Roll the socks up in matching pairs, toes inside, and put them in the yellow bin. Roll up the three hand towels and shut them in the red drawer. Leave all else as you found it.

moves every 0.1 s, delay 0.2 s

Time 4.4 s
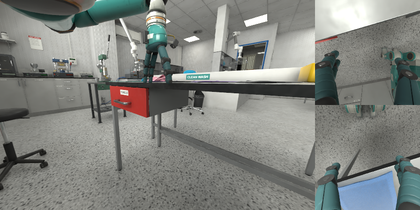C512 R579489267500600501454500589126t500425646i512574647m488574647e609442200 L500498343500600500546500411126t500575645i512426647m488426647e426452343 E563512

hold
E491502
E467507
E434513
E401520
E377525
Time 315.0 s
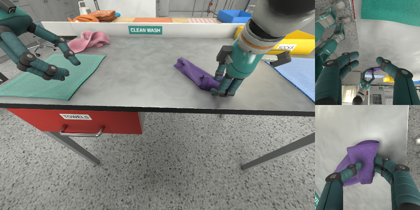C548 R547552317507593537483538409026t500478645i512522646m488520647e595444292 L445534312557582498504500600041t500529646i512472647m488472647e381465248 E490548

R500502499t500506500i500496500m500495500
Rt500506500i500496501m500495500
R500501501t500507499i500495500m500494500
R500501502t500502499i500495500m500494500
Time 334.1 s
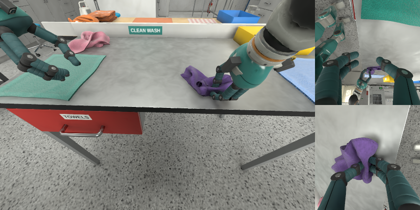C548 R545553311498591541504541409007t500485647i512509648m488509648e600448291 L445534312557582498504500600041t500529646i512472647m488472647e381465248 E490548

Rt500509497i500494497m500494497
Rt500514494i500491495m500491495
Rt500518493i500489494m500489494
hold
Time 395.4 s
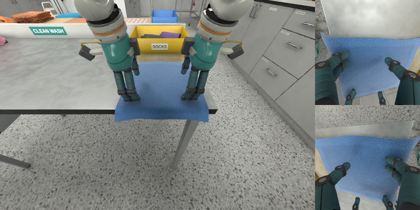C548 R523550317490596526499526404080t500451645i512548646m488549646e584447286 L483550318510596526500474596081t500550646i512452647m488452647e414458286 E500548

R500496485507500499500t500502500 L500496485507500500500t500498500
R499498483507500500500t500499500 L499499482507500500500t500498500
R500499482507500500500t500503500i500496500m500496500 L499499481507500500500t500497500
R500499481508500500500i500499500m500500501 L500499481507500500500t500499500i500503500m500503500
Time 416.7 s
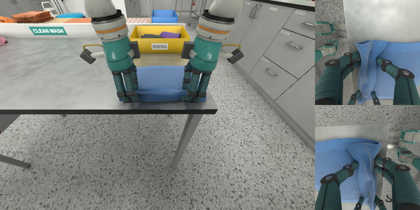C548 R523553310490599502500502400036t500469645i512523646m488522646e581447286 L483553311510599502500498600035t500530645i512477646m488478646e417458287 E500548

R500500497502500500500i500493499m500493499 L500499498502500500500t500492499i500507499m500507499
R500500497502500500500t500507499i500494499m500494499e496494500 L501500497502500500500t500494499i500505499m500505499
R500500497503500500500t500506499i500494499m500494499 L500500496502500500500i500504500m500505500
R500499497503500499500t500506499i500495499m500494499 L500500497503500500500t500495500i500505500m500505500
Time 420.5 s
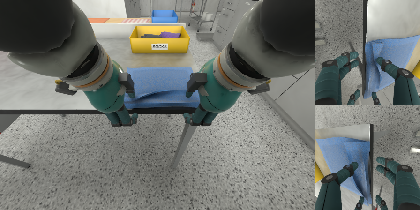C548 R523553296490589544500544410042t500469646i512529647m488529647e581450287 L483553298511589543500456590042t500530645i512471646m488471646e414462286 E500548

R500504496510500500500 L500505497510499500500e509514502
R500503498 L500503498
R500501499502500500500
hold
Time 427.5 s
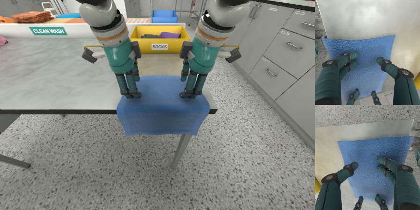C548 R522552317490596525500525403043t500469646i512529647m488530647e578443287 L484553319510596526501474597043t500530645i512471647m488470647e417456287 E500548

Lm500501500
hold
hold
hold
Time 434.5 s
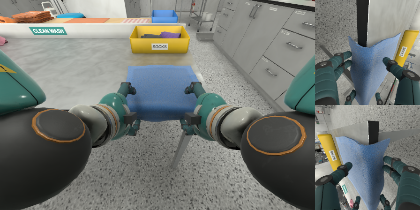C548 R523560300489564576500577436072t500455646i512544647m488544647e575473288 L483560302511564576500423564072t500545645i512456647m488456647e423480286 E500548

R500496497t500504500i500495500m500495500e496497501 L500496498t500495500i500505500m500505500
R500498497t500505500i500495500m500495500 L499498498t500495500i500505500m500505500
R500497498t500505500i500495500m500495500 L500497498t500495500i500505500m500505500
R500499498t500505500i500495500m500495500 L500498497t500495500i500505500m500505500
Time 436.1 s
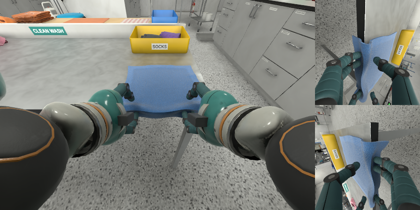C548 R523554296490564576499577436029t500475646i512521647m488520647e573471289 L483554298511564576500423564026t500522645i512479647m488478647e423478287 E500548

R500502498t500505500i500494500m500494500 L500501498t500495500i500506500m500505500
R500502498t500505500i500493500m500494500 L500503498t500495500i500506500m500505500
R500503498t500505500i500493500m500494500 L500503498t500495500i500506500m500505500
R500503497t500505500i500493499m500493499 L500503498t500495500i500506500m500505500
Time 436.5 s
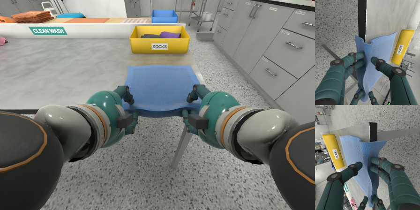C548 R523554295490564576499577436016t500480646i512514647m488513647e573471289 L483554296511564576500423564014t500516645i512485647m488483647e423479287 E500548

R500502498t500505500i500493499m500493499 L500503498t500495500i500506499m500505500
R500502498t500505500i500493500m500494500 L500502498t500495500i500507499m500505500
R500502498t500506500i500494500m500495500 L500502498t500495500i500507499m500506500
Rt500506500i500494500m500494500 Lt500494499m500506499
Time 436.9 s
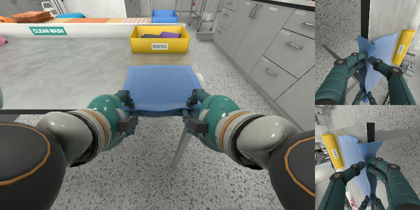C548 R523555294490564576499577436005t500485646i512508647m488507647e573472288 L483555296511564576500423564005t500511646i512491647m488488647e423480286 E500548

Rt500503499i500497499m500497499 Lt500498499i500508499m500507499
Rt500509496i500492497m500493497 Li500504499m500508499
Rt500515494i500488495m500489495
Rt500518492i500485493m500486494 Lm500508499
Lt500491497i500508497m500506497
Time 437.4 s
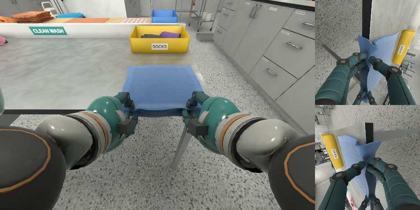C548 R523556293490564576499577436001t500486647i512505648m488505648e573473288 L483556295511564576500423564002t500512647i512493649m488492648e423481286 E500548

Lt500486494i500512495m500509495
Lt500481491i500515493m500511493
Lt500482492
hold
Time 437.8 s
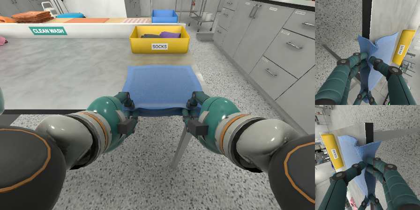C548 R523556293490564576499577436000t500487647i512504648m488503648e573473288 L483556295511564576500423564001t500512647i512494648m488494648e423481286 E500548

Ri500487493m500488494 Lm500512495
R501501500500500499500t500505497i500499498m500501499 L500500499499499500500t500495497i500501498m500500499
R501501499t500479501i500527502m500528502 Lt500522501i500474502m500474502
R500500498t500463500i500547500m500543501 L500501498t500540500i500457500m500462501
R500500497t500461500i500543500m500547499 L500501498t500539500i500460500m500457499
R500501498t500471498i500532497 L500501498t500529498i500469497m500469497
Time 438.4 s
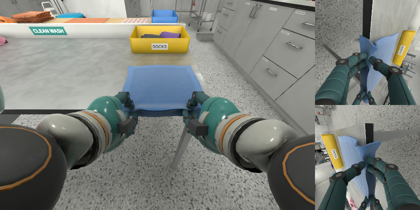C548 R523556293490564576500577436005t500485646i512508648m488508648e572473288 L483556295510564576500424565006t500513646i512490648m488489648e423481286 E500548

R500501499m500517497 L500501498
R500501499 L500501499500500501500
R500501499t500498499 L500501499
R500502499 L500501500
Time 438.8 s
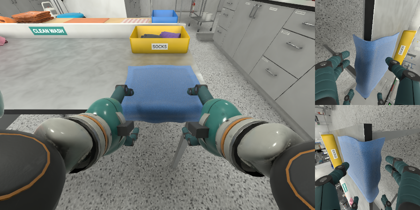C548 R523556293490564576500577436090t500445646i512552648m488553647e572474288 L483556294510564576500424565089t500554646i512448648m488447647e424481286 E500548

R500502500
L500502501
R500502501
L500502500
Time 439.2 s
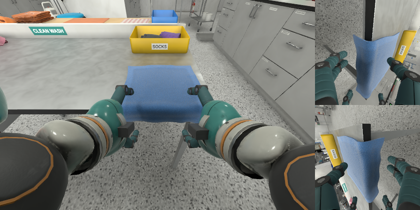C548 R523557292490564576500577436094t500444645i512555647m488555647e572475288 L483557294510564576500424565094t500556646i512445647m488445646e424482286 E500548

R500502500 L500502500
R500503500 L500503501
R500503501 L500503501
R500502501 L500503501
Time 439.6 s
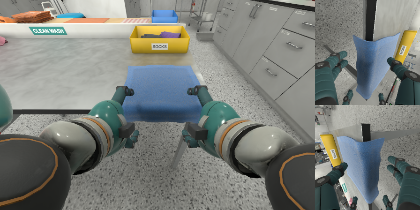C548 R523557293490564576500577436094t500444645i512555647m488555647e572475288 L483558294510564576500424565094t500556646i512445647m488445646e424482286 E500548

R500502501 L500502501
R500503501 L500502501
R500502502 L500502501
R500502502 L500503502
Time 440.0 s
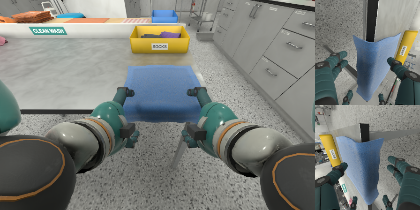C548 R523558293490564576500577436094t500444645i512555647m488555647e572476288 L483559295510564576500424565094t500556646i512445647m488445646e424483286 E500548

R500502503 L500502502
R500502502 L500502502
R500502502 L500502503
R500502502 L500502503
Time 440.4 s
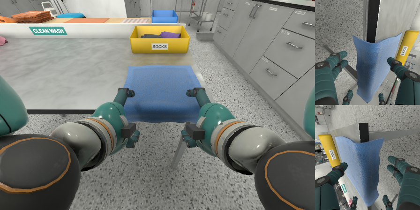C548 R523559294490564576500577436094t500444645i512555647m488555647e572476288 L483560295510564576500424565094t500556646i512445647m488445646e424483286 E500548

R500502503 L500502503
R500502503 L500502503e502498501
R500503503 L500502503e502498501
R500503503 L500502503e501499500
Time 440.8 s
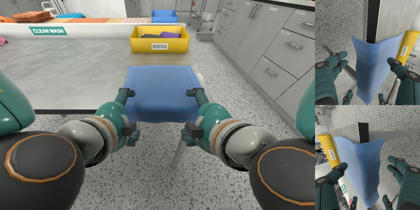C548 R523560295490564576500577436094t500444645i512555647m488555647e572476288 L483561296510564576500424565094t500556646i512445647m488445646e424483286 E500548

R500502503 L500503503
R500502503 L500503503
R500502504 L500503503
R500502504 L500502503
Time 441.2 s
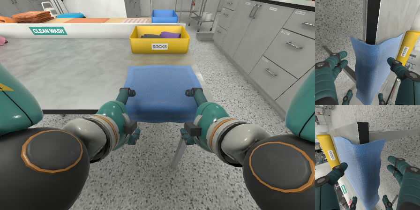C548 R523562296490564576500577436094t500444645i512555647m488555647e572476288 L483562298510564576500424565094t500556646i512445647m488445646e424483286 E500548

R500502504 L500502504
hold
hold
R500500500
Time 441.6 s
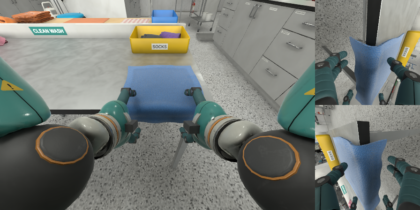C548 R523563298490564576500577436094t500444645i512555647m488555647e573476288 L483563299510564576500424565094t500556646i512445647m488445646e424483286 E500548

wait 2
R500502500 L500502500
R500505500 L500505500500500499500
R500507500 L500507500501501499500
R499507500 L500507500
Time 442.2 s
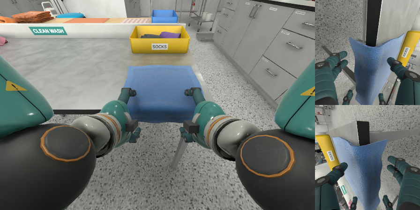C548 R523563298490564576500577436094t500444645i512555647m488555647e573477288 L483564300510564576500424565094t500556646i512445647m488445646e424483286 E500548

R499505502 L500505502
R500502505 L500502505
R501500508 L500500508
R501499510 L500500510t500499500
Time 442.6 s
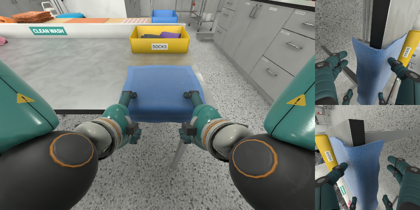C548 R523566298490564576500577436094t500444645i512555647m488555647e572479287 L483566300511563576500423564095t500557646i512445647m488445646e424485285 E500548

R500500511 L500500511
R500500511 L499500511
R500500508e499495501 L499501509t500498500
R500500506e498496501 L500501506
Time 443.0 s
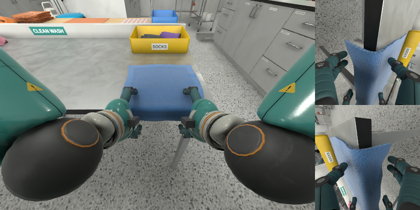C548 R523566303490564576500577436094t500443645i512555647m488555647e573477287 L483566304511563577500423564095t500557645i512445647m488445646e424483286 E500548

R500500504 L500500503
hold
hold
hold
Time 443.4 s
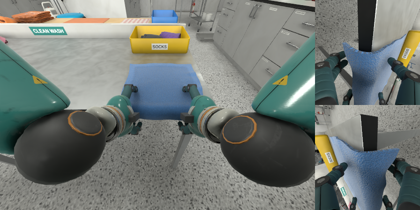C548 R523566305490564576500577436094t500443645i512555647m488555647e573476288 L483566307511563577500423564095t500557645i512445647m488445646e423482286 E500548

hold
hold
hold
hold
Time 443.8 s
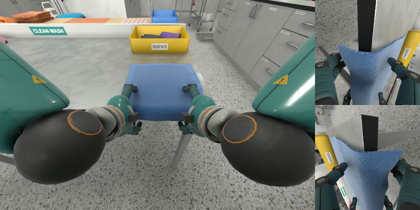C548 R523566305490564576500577436094t500443645i512555647m488555647e573475288 L483566307511563576500423564095t500557645i512445647m488445646e423482286 E500548

hold
hold
hold
Lt500498501
hold
hold
hold
hold
L500501501t500498500
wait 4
R499497500501500501500 L500498500499500500500
R499494500 L500496501
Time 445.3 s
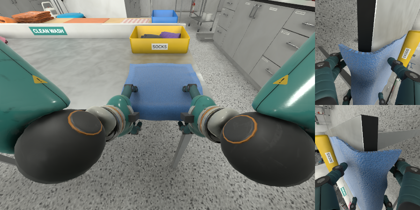C548 R523566305490564576500577436094t500443645i512555647m488555647e573475288 L483566307511563577500423564095t500557646i512445647m488445646e423482286 E500548

hold
hold
Lt500501500
hold
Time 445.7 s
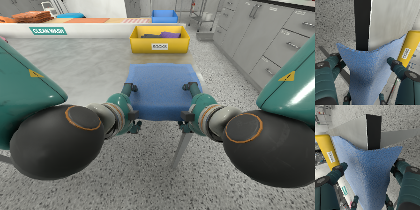C548 R523564305490563577499577436094t500443645i512555647m488555647e573475288 L483565307511564576500424564093t500555646i512445647m488445646e423481286 E500548

hold
R500497499t500511500i500492500m500492500 L500497499t500492500i500508500m500509500
R500495498t500514500i500489500m500488500 L500495498t500488500i500511500m500513500
R500494498i500489500m500488500 L500494498i500511500
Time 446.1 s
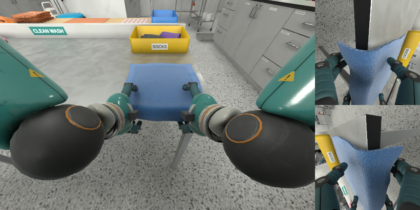C548 R523564305490563577499577436094t500444645i512555647m488555647e573475288 L483565307511564576500424564094t500556646i512445647m488445646e423481286 E500548

R500495497i500489500m500488500 L500495498t500493500i500511500m500512500
R500495497i500488500m500488500 L500495497t500496500i500512500m500512500
R500495497t500503500i500488500m500488500 L500495497t500496500i500512500m500512500
R500495497t500505500i500488500m500488500 L500495496t500495500i500512500m500512500
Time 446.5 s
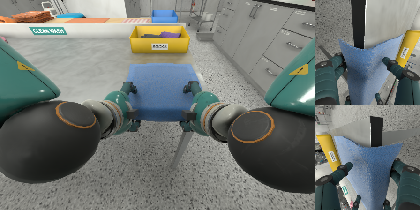C548 R523562304490563577499577436068t500457645i512542647m488541647e574473288 L483562306511564576500423564068t500544646i512458647m488459646e422480286 E500548

R500495496t500511500i500488500m500488500 L500495496t500489500i500512500m500512500
R500496494t500512500i500495500m500495500 L500496495t500488500i500505500m500505500
R500496493t500512500m500500499 L500496493t500488500i500506500m500501500
R499494492t500501500i500497499m500496499 L500495492t500499499i500503499m500503499
